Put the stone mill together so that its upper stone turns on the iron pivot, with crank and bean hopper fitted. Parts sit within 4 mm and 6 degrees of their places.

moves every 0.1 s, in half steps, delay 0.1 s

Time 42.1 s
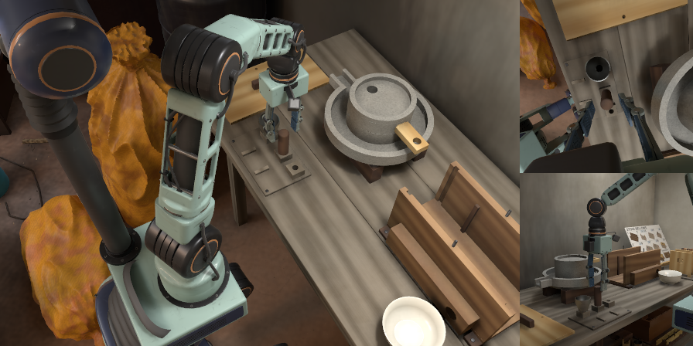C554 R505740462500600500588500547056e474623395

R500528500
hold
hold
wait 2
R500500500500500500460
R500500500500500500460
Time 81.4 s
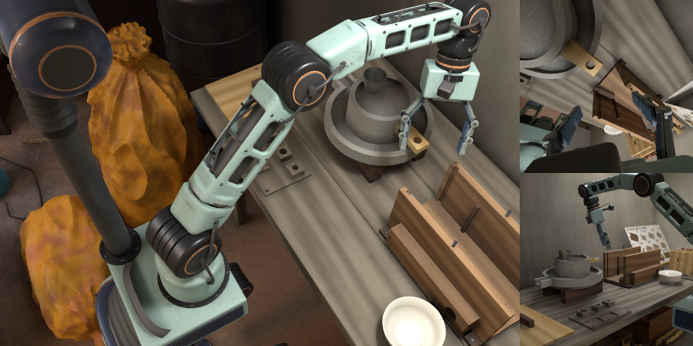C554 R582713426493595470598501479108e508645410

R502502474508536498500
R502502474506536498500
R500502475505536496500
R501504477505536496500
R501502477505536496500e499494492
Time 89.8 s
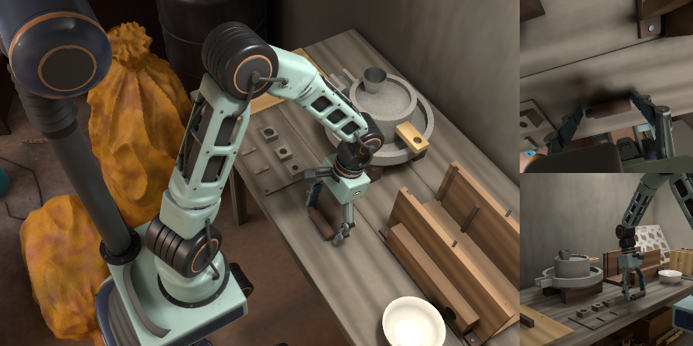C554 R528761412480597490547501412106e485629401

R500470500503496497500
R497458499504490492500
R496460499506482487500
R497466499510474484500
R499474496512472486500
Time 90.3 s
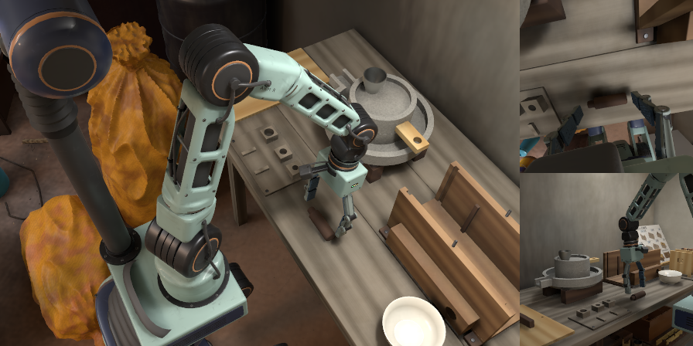C554 R527752412490599494559501419106e476622391

R498482494513470487500
R498486494513470487500
R498488494513470487500
R500492494513470489500
R501494491513470489500
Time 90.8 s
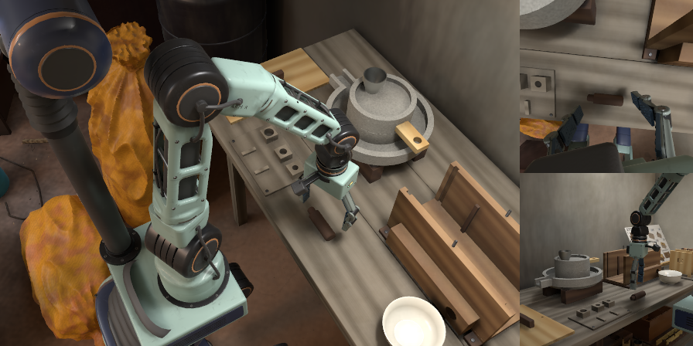C554 R527748410503600506579501439106e467619379

R501494491514470491500
R501494491514472491500
R502498493515470493500
R501500491516470493500
R501500491517470494500
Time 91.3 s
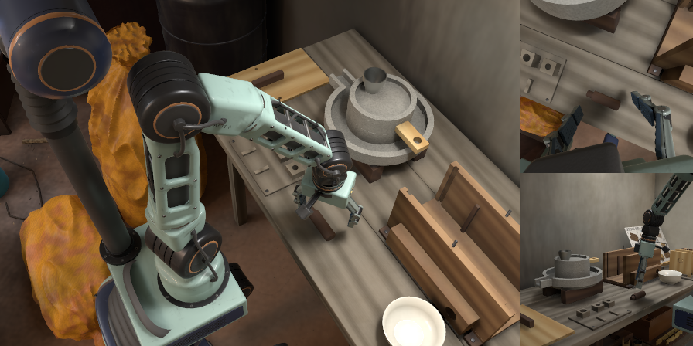C554 R527747408507597522593501464106e463618372

R501500491518470496500
R503504491516470497500
R503504491516470497500
R503504491518470498500
R505504490519470500500
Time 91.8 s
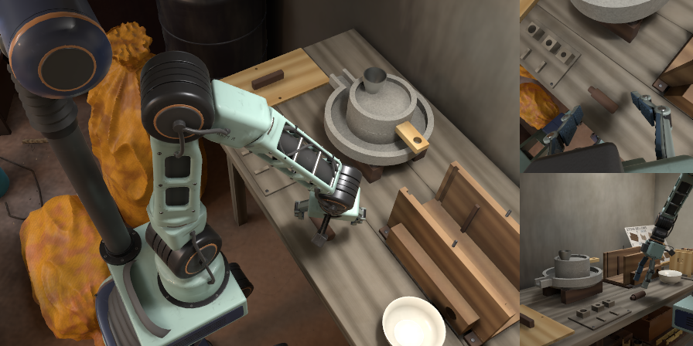C554 R528748406502592540600502492106e468619374

R506506492519470500500
R506506492519470500500e562516535
R504506492520470502500
R506508494520468504500
R506510494518470505500
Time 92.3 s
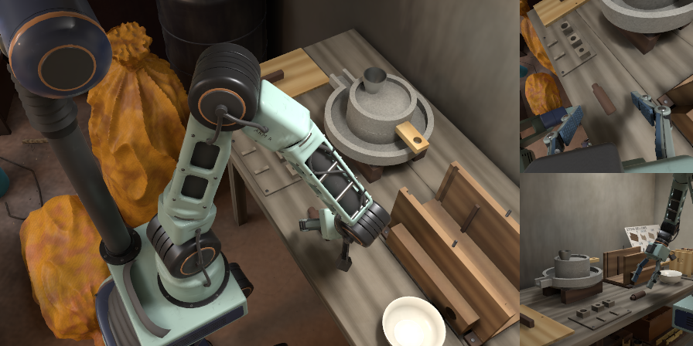C554 R530749404487582555598502521106e486624383

R506510494518472505500
R506510494519472506500
R506512494517474507500
R504510494515478506500
R503506497510484505500
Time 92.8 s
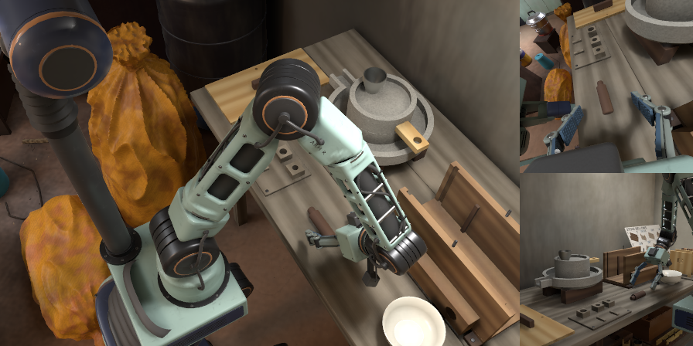C554 R532751402468571562589501545106e505634385

hold
hold
hold
R491510505497500499460
R482520510497500499460
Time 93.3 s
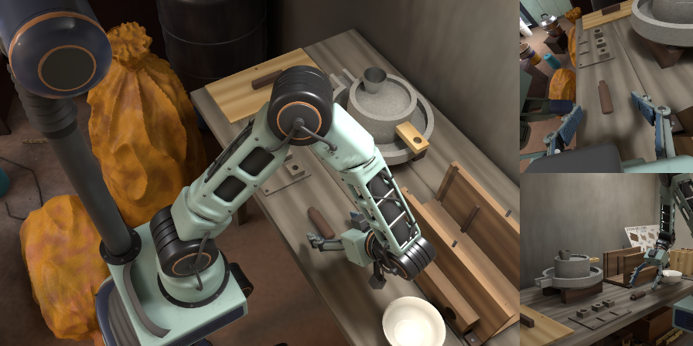C554 R531752402465570562588501548106e507635385

R485524511499500498460
R492526507499500498460
R497524503500502500464
R498520501
hold
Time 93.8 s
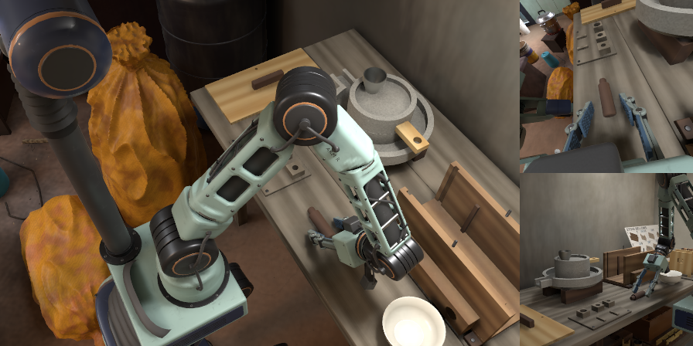C554 R529759404466571562588501547052e510637386

hold
hold
R500500500500500500460
R500500500500500500460
R500500500500500500460
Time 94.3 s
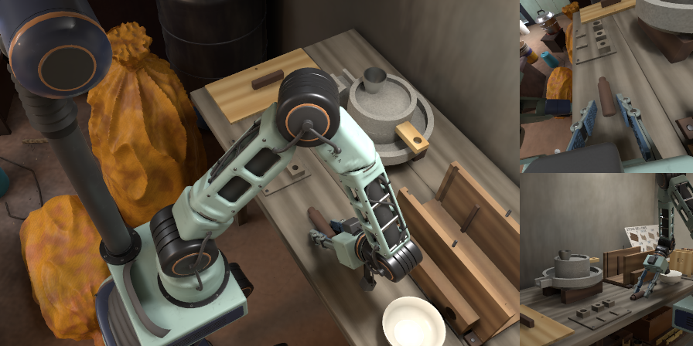C554 R529759404466571562588501547034e510638386

R500500500500500500466
hold
hold
R500494500497500499500e492496509
R500480500495500497500
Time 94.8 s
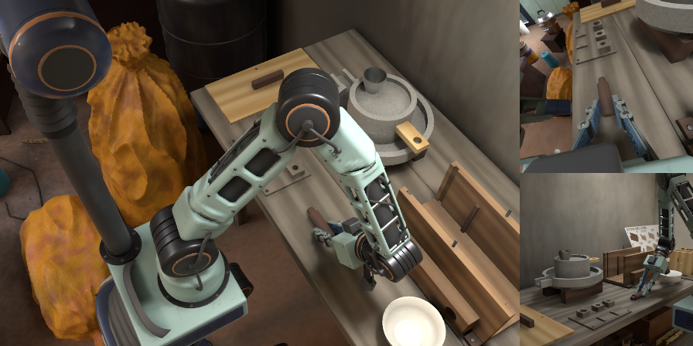C554 R529759404467571562588501547027e510637387

R501462504492500496500
R504442505487500492500
R509428510479498488500
R518420517474496485500
R528420522470494485500
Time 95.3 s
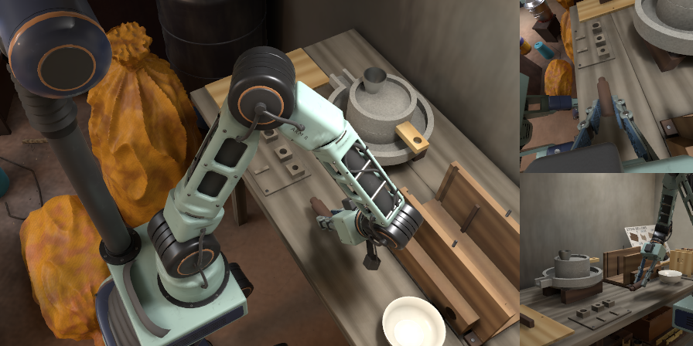C554 R531743406473583549588501548027e488625385

R530428528469494483500
R533434529469494483500
R533438531470494480500
R533444531472492480500
R534442533470492480500
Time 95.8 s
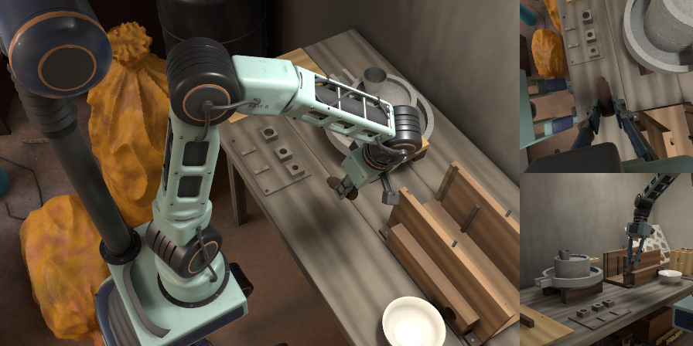C554 R540725414487597520584501554027e472620381

R534444533471490482500
R534444533472488480500
R534448533474488479500
R535450535474488479500
R537454536474486479500
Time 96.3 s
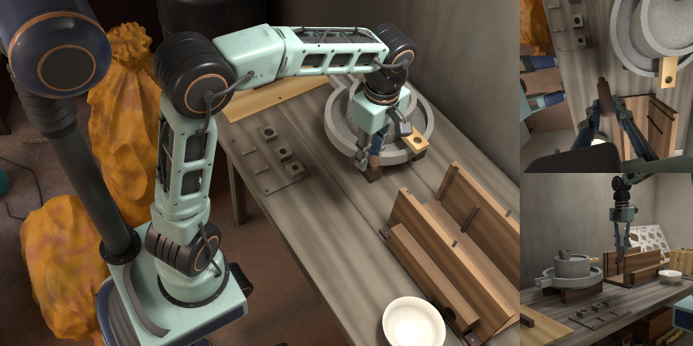C554 R549710422505600493578501562027e471620387

R538458534474486477500
R539464536476484476500
R540472538476484476500
R541482537476484476500
R544492538477484476500
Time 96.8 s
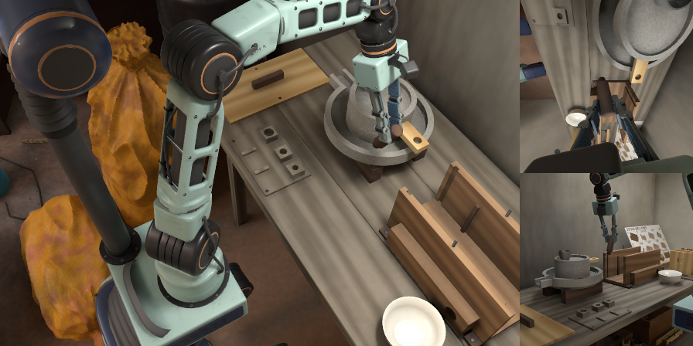C554 R560701432528592471569502572027e473624398

R547498541479484473500e499522555
R550504545481484473500
R550506545481486475500
R550508538484486476500
R540510531487488481500
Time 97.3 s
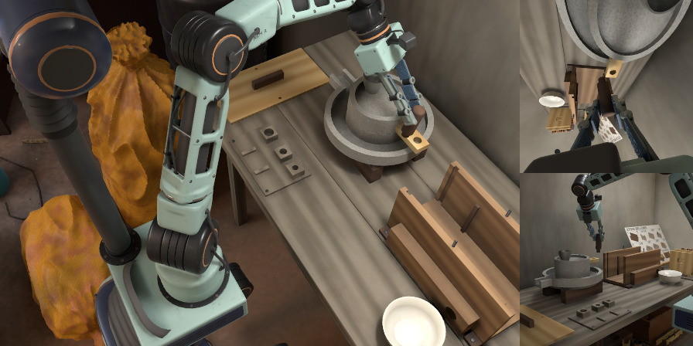C554 R574702443552575460559501581027e474631413

R526508521492492488500
R514506512496496493500
R506502504
hold
hold
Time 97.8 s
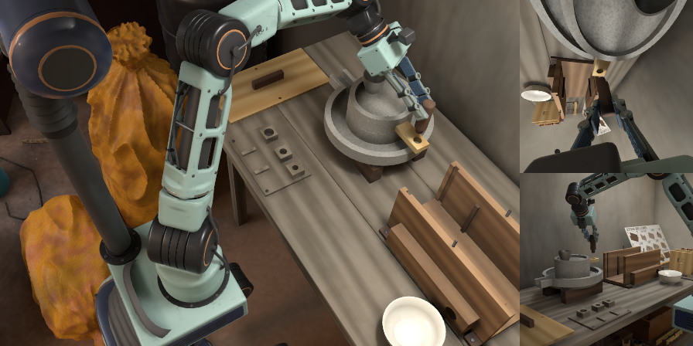C554 R578703446559570459556501583027e474633417

hold
R501510497
R503522495
R503526497
R502522499
R500520500
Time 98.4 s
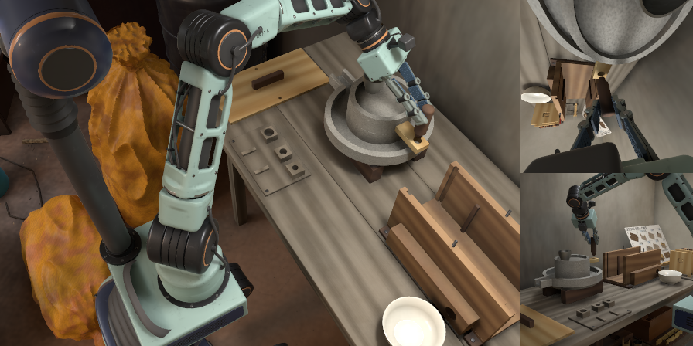C554 R579707446559570459556501583027e475634418

R499520498
R499520498
R500520500
R502518499
R502514499
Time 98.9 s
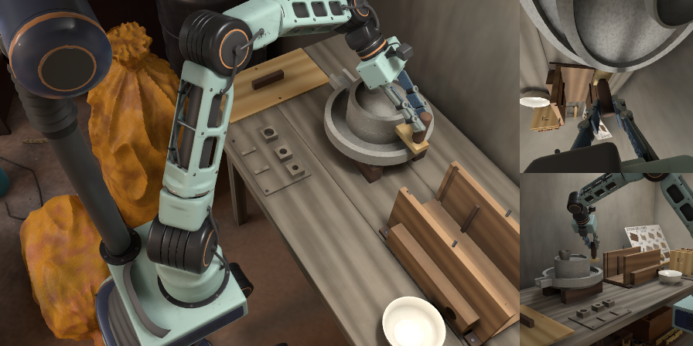C554 R579713445559570459556501583027e475635420

R501508497
hold
hold
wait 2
R501502497
hold
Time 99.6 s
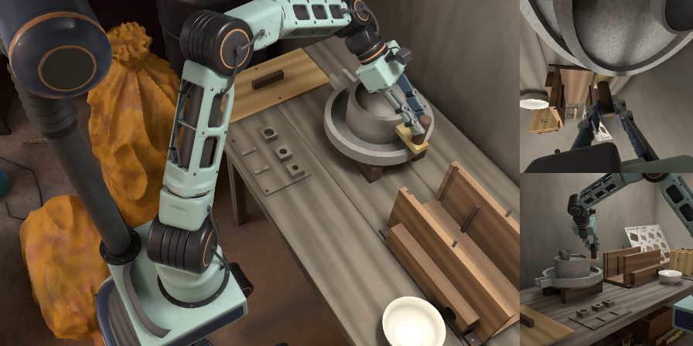C554 R579714445559570460556501583027e476635420

hold
hold
R500502500500500500510
hold
hold
hold
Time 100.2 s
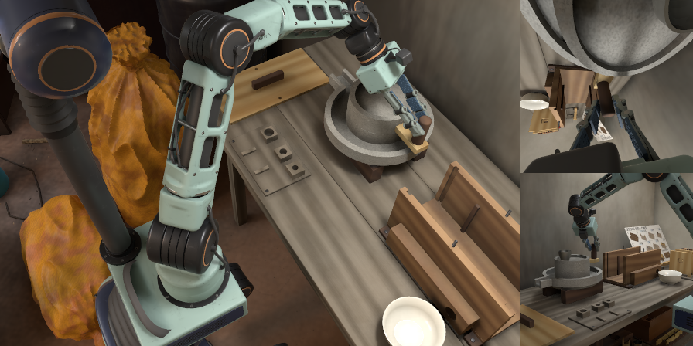C554 R579714445559570460556501583037e476635420

R500498500
hold
hold
hold
hold
hold
R501500502
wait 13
R498500501500500500533
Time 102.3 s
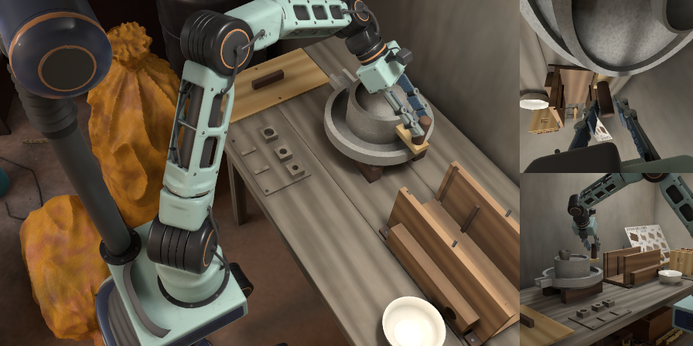C554 R579714445559570460556501583037e476635420

hold
R500500500
hold
hold
hold
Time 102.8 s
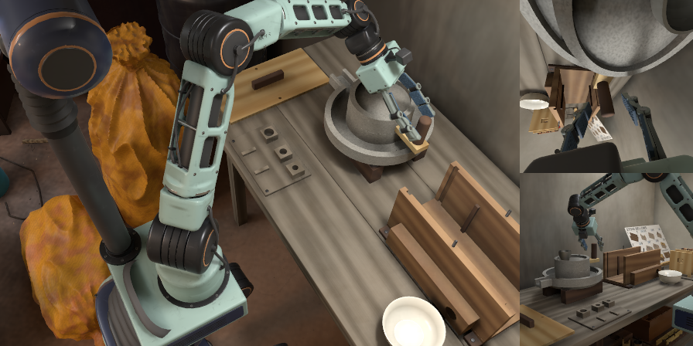C554 R579714445559570460556501583070e476635420

R495490504
R486474509
R477462514
R476458516
R476456516
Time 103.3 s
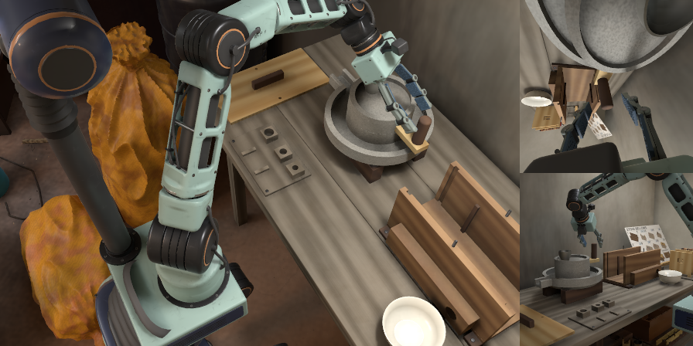C554 R575707448559570460556501583070e473633418

R478454516
R478444516
R478434516
R478434516
R481444513
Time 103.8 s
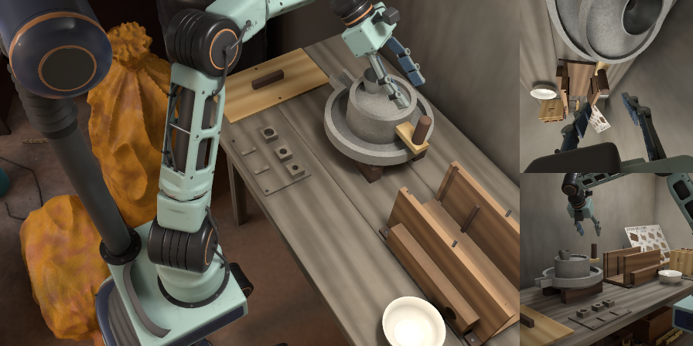C554 R568691452559571460556501583070e471631415

R490464508
R497486503
hold
hold
hold
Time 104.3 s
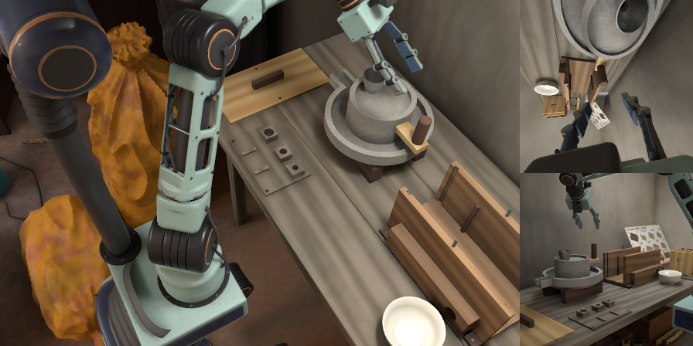C554 R567686453559571460556501583070e470631414

hold
hold
hold
hold
hold
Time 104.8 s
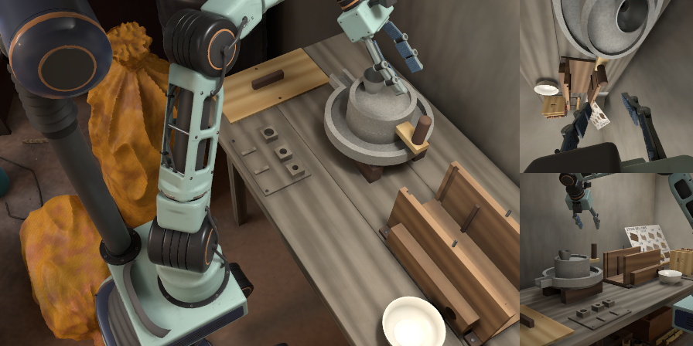C554 R567687453559570460556501583070e470631414

hold
hold
hold
hold
hold
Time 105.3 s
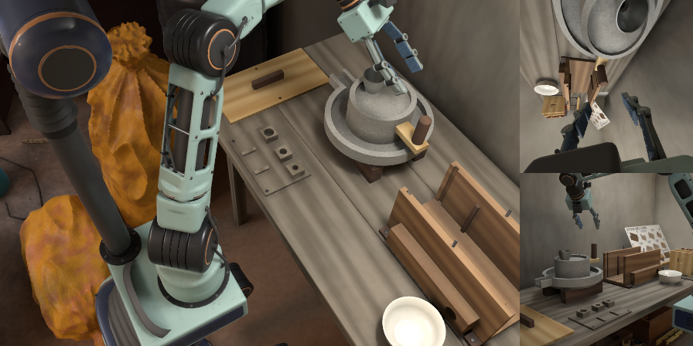C554 R567687453559570460556501583070e470631414

done
